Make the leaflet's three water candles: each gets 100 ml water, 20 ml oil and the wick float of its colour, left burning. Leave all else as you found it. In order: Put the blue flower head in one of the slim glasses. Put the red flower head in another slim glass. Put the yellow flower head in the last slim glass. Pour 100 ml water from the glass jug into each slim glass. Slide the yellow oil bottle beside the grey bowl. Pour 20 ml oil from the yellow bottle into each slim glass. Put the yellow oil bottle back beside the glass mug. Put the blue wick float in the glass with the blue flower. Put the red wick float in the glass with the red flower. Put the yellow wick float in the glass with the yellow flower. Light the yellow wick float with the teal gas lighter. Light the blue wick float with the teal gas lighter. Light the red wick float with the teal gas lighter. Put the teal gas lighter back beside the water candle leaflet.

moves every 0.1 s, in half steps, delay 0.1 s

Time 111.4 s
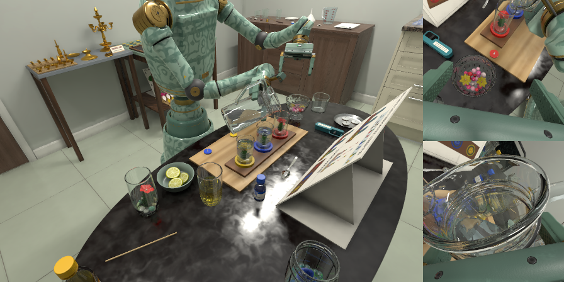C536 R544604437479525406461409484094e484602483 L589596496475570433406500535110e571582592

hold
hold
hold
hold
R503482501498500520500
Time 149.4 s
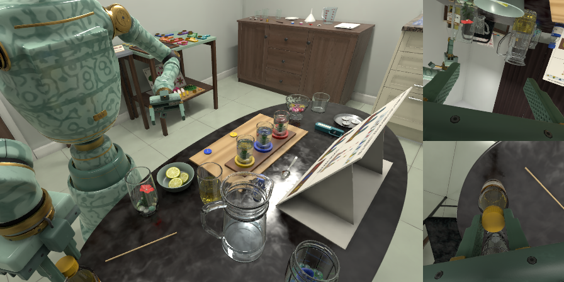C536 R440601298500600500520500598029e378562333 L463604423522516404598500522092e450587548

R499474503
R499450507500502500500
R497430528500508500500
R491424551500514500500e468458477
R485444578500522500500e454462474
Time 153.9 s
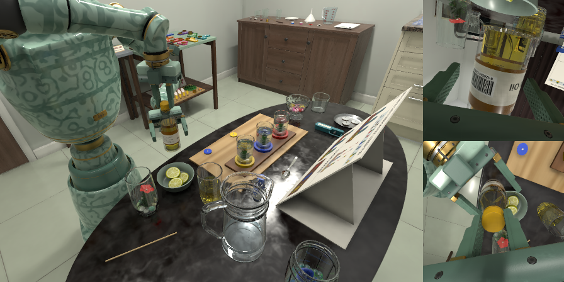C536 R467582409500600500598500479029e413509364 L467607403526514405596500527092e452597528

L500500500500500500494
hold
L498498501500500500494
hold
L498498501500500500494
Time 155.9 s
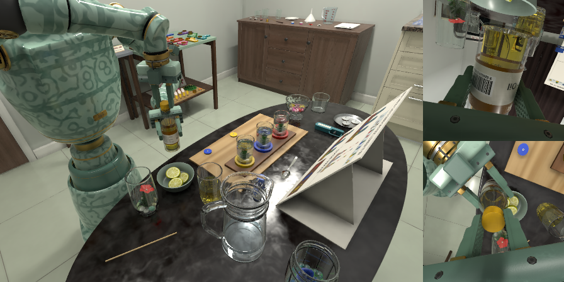C536 R467582409500600500599500483029e413510364 L468607404528514405596500528052e452597528

R497498503500426500500 L497500499502504499504
R497498503500408500500
R497498503500396500500
R499498503502392499500
R499498503502394499500
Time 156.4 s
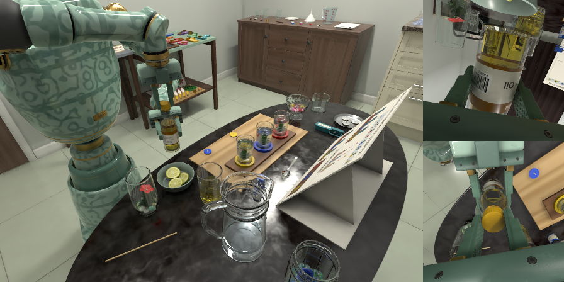C536 R467582409500600499587500550029e414517361 L467607404527513405596501527051e451597528

R499500503502398499500
R499500503500398500500
R499498503500396500500
R499498503502394499500
R499500503502396499500e504546498
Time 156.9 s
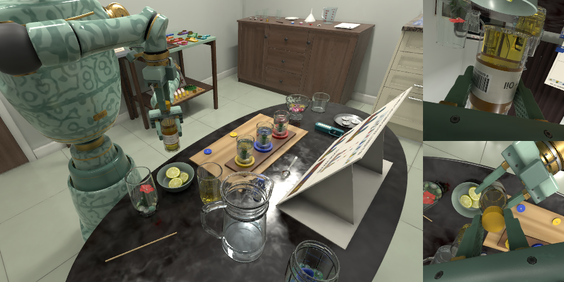C536 R467582409500600500507500600029e414526359 L467607404527513404596501527051e452597528

R499500503502396499500
R500500504502396499500
R500498504502398499500 L499498498
R498498505502396499500
R497500503502396499500e503544507
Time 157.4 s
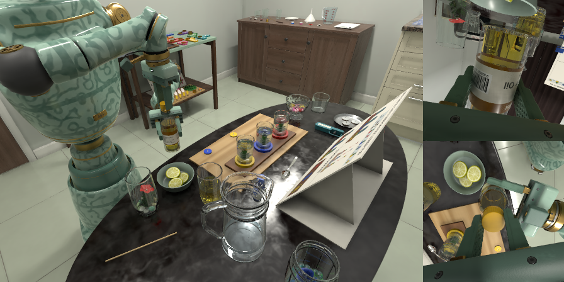C536 R467582409500600500422500563029e415536359 L467607404527514405596501527051e452597528

R497500503502398499500
R500500504502396499500
R500500504502396499500
R498500505502396499500
R497500503502396499500e501522508
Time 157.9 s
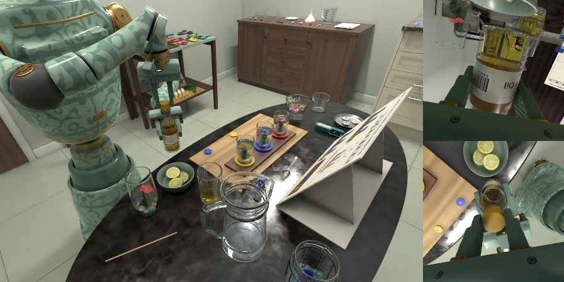C536 R467582409500600499404500473029e416545362 L467607404527513405596501527051e452597528

R497500503503396501500e500512504
R497500503503396501500e501506502
R498500505503396501500e501504502
R498500505503396501500e500500500
R498496505503404501500
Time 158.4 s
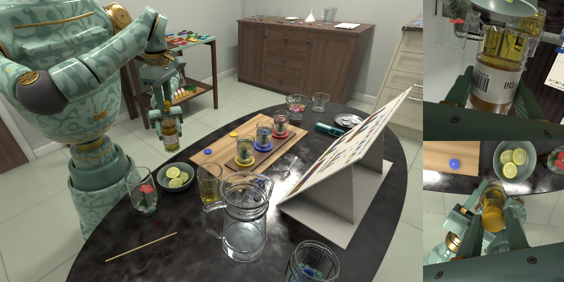C536 R467582409500600499468499405029e416548363 L467607404526514405596501527051e452597528

R497484503502440499500
R499472503502478499500e501480497
R499468503e503464497
R499472503e503466497
R498484501e501480497
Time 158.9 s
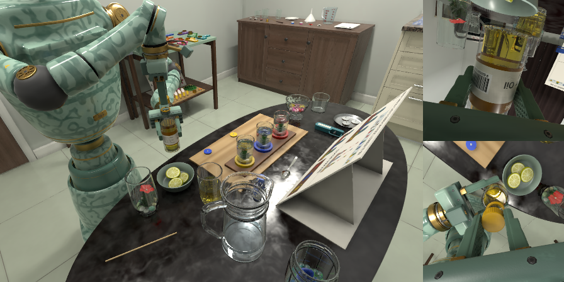C536 R467577409500600500514500401029e416544362 L467607404526514405596500527051e452596528

hold
hold
hold
R503500501499508503500
R508502503501518506500 L503498503
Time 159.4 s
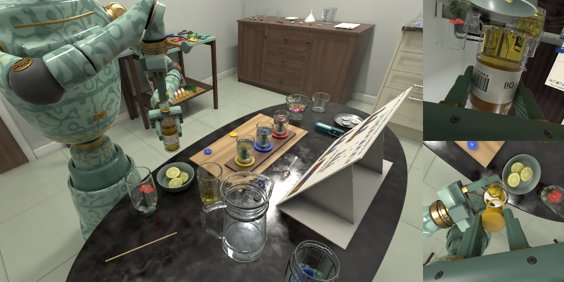C536 R467575409500600500514500401029e417542362 L467607404526514405596500527051e453596528

R516502506501528508500 L520500516503494497500
R520504507500538511500 L540502528507488495500
R525506509501550513500 L562504543509482496500
R529508512502558514500 L583506556513476495500
R531508513504562516500 L593508565515472494500
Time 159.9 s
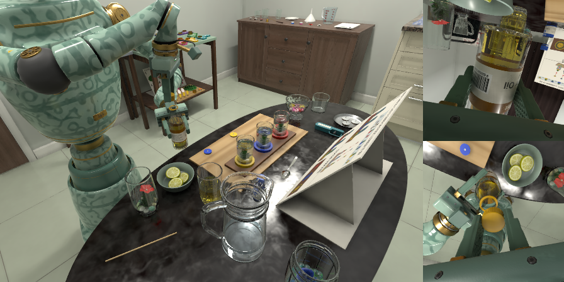C536 R472576411491600502483501401029e420538368 L476608409534518408594496534051e454594532

R534508514507564517500 L595508566514472492500
R536508513511564515500 L595506566516472491500
R537508515512564512500 L596506568517472493500e509480520
R538508517514564512500 L596508568515472494500
R539508516514566512500 L594508569517472493500
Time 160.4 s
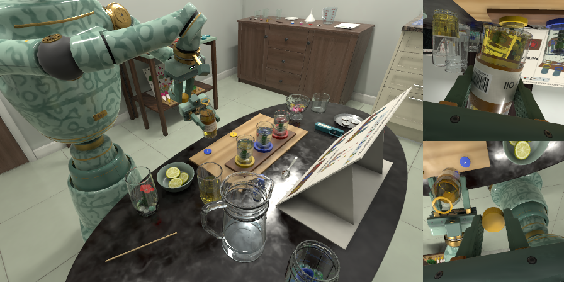C536 R482579414481596519430501429029e424535379 L502611427558527423582484555051e457587539

R541508515515566509500 L594506569517472493500
R543508514518566506500 L597506570516470491500
R543506514519566503500 L594506569516472491500
R545506514518566501500 L593504569517472493500
R545508514519564498500 L591504570515472494500
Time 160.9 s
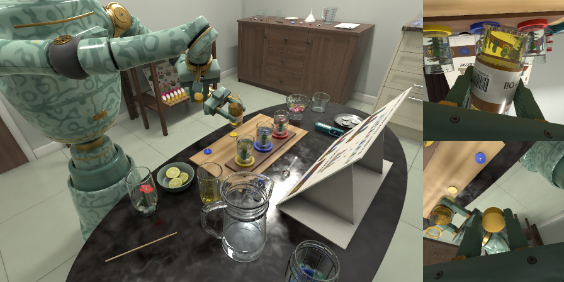C536 R493582419493590543401500484029e425537383 L529613445577532445563469571051e460583541

R547508513518564497500 L591506570514472492500
R546506511519564494500 L590504568516472491500
R547506508518564492500e483516455 L590504568518472492500
R546506506518564490500e485510461 L584504564522474495500
R546506506515564489500e487508469 L574504557526476495500
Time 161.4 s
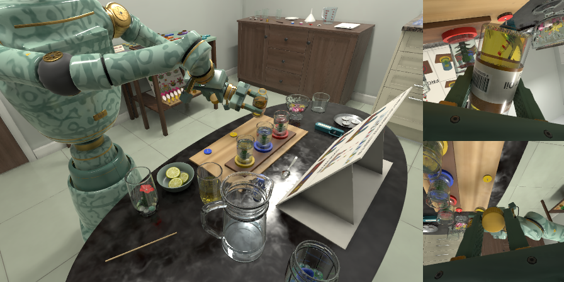C536 R506584422526581552410500544029e422543374 L555615464591532473540453579051e464581536

R544506505514562487500e491502478 L556502544533482495500
R541504504512558486500 L536500528536488498500
R534502503509550485500 L517498514538494501500
R525502502506540489500 L504498505536498504500
R518502501503530492500 L500496500538500503500
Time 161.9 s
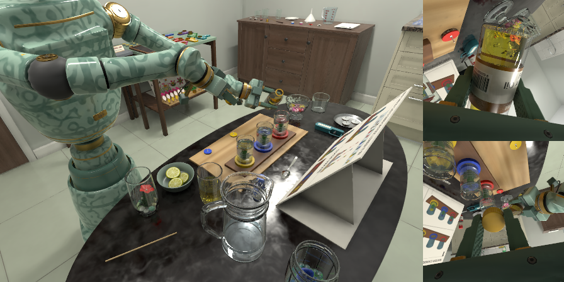C536 R519586422560570537447500585029e420542370 L569616475594533496528430566051e470579528

R512500502502520495500 L499496498538500501500
R504500500 L498498496536500502500
L498498494531500502500
L498498490525500502500
L500500489516500502500
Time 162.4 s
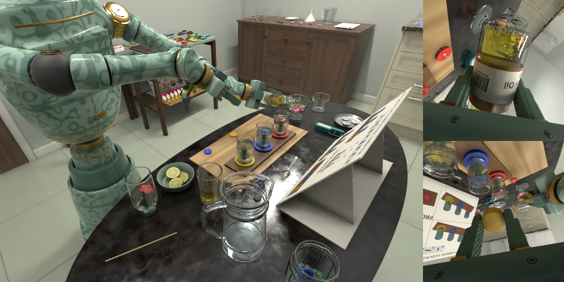C536 R522586423569567528462500592029e421541371 L570616474594535508529412538051e472578522

L499498494507500501500
L497498497
hold
hold
hold
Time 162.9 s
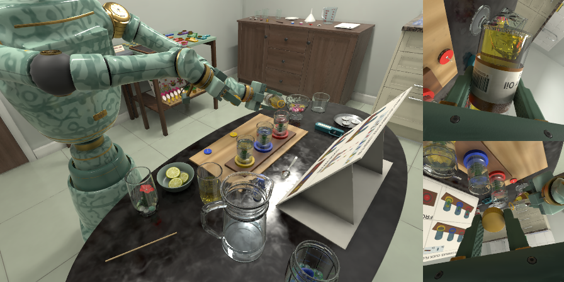C536 R522586423568567529462500592029e421541371 L570616473593535510530410532051e473578520

R500498500
hold
hold
hold
hold
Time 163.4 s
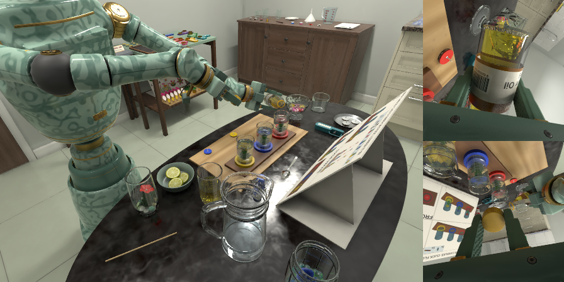C536 R522586423568567529462500592029e421541371 L570616473593535510530410532051e473578520

hold
L494484502515500500500
L491472504527500502500
L493474503523500503500
L496484502513500501500
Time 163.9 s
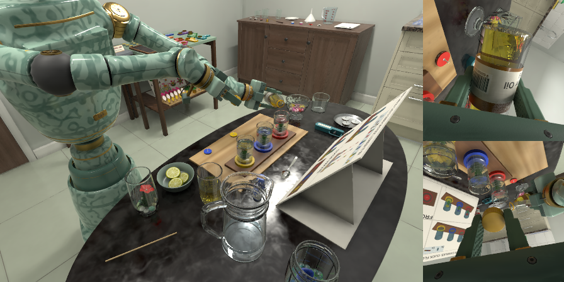C536 R522586423568567529462500592029e421541371 L569614473593534513531408523051e473577520

L500490500506500499500
L500494500504500498500
hold
hold
hold
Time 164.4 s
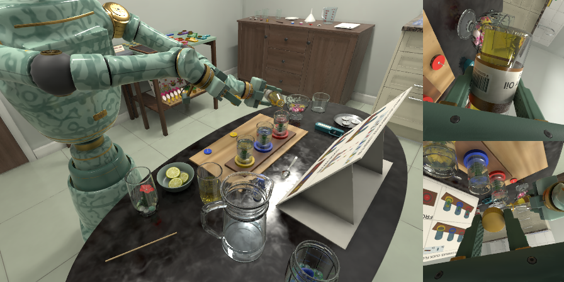C536 R522586423568567529462500592029e421541371 L569612474593533516531406516051e474576520

L498496501503500501500
hold
hold
L498496501
hold
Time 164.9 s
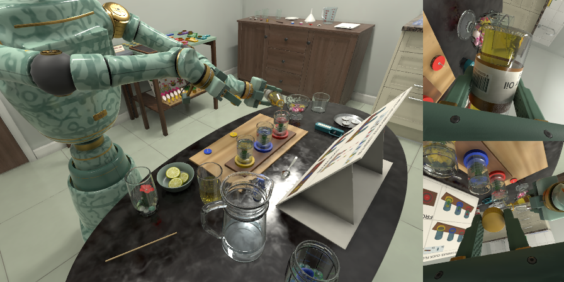C536 R522586423568567529462500592029e421541371 L569612474593534516531406515051e474576520

L498496501502500499500
L498498501500500500500
L499506498491500499500
L499514498482500499500
L498516496480500498500
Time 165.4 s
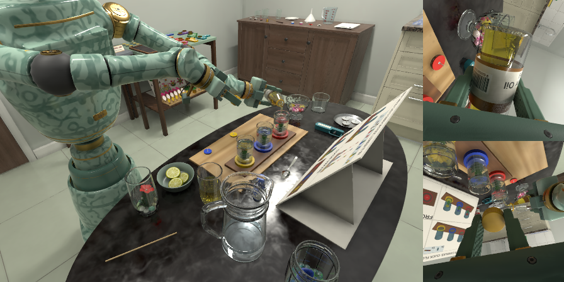C536 R522586423568567529462500592029e421541371 L569612474593534516531407517051e474576520

L498512496481500497500
hold
L498500501
hold
hold
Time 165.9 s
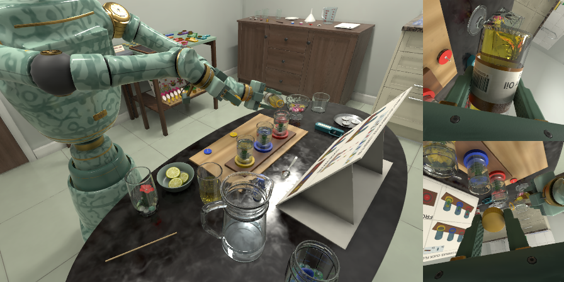C536 R522586423568567529462500592029e421541371 L569615473593534511530409528051e473578520

hold
hold
hold
hold
hold
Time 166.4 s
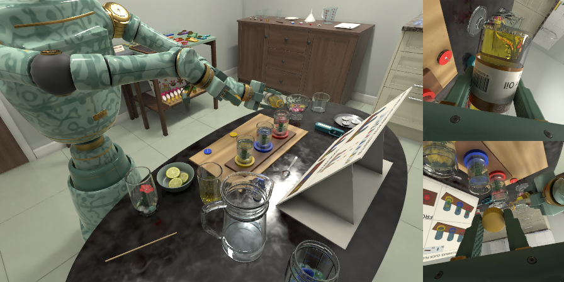C536 R522586423568567529462500592029e421541371 L569615473593534511530409528051e473578520

hold
hold
L499484503513500501500
L497474503527500502500
L497476503522500501500
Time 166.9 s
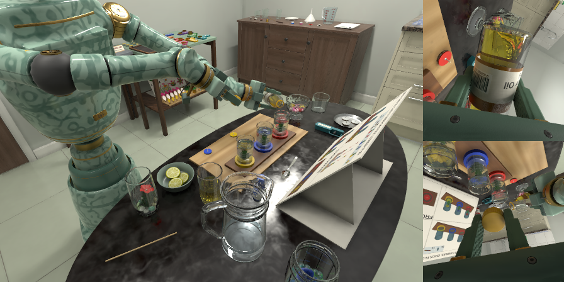C536 R522586423568567529462500592029e421541371 L569614473593534513530408525051e473577520

L498486501512500502500
hold
L500496500
hold
L498496501502500499500
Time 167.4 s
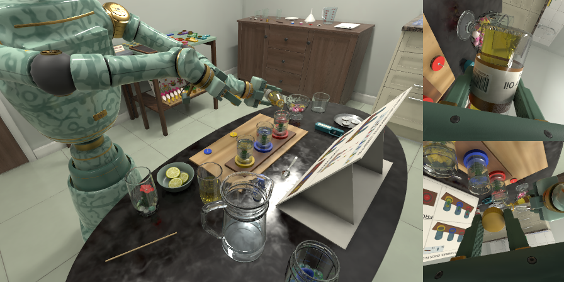C536 R522586423568567529462500592029e421541371 L569611474593534516532406514051e474576520

hold
hold
hold
hold
L497504499493500499500
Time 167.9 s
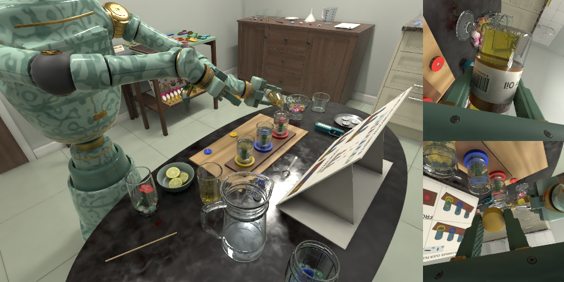C536 R522586423568567529462500592029e421541371 L569611474593533517531406513051e474576519

L499512498484500498500
L499514498482500499500
L498512496482500499500
L499506498
hold
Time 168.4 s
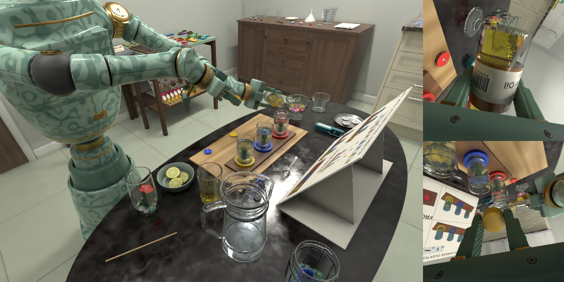C536 R522586423568567529462500592029e421541371 L569614473593535513531408525051e473577520

hold
hold
hold
hold
hold
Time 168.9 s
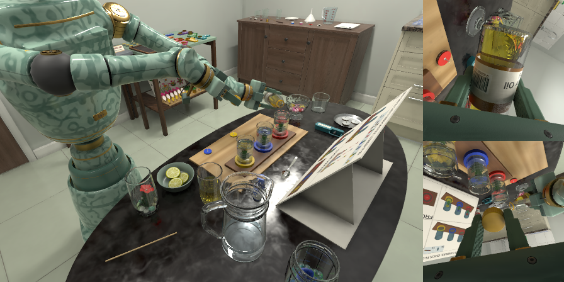C536 R522586423568567529462500592029e421541371 L569615473593535512531408526051e473577520

hold
hold
hold
hold
hold
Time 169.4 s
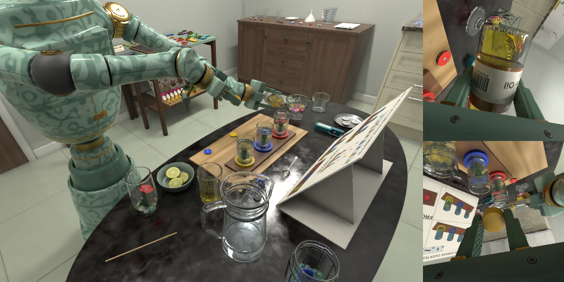C536 R522586423568567529462500592029e421541371 L569615473593535512531408526051e473577520

hold
hold
R486500488500502500500 L486490488
R473502472 L474482474
R462504457 L458486457
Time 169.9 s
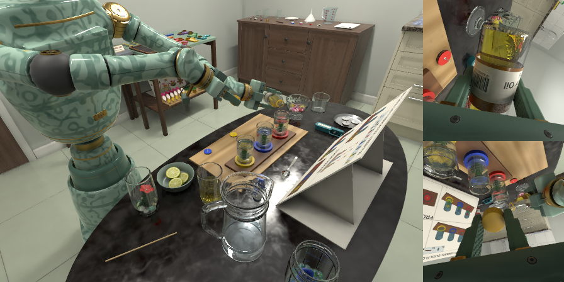C536 R521586422569567528462500593029e421541370 L568614472593535512531409526051e473578520

R457506449e467494438 L443496444
R454506448500502500500e465494439 L439502439
R458506453e465496448 L443504442
R465506465 L454506452
R476504475 L466506467
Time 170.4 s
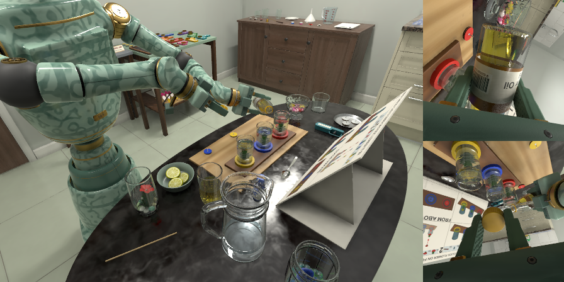C536 R510588409569567527464500593029e412540355 L554614458593535512531409526051e470583515

R488502488 L482506484
hold
hold
hold
hold
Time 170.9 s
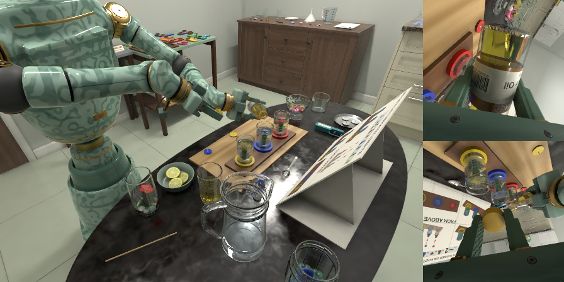C536 R507589405569567527463500593029e409540351 L549615453593535512531408526051e468585512

hold
hold
hold
hold
hold
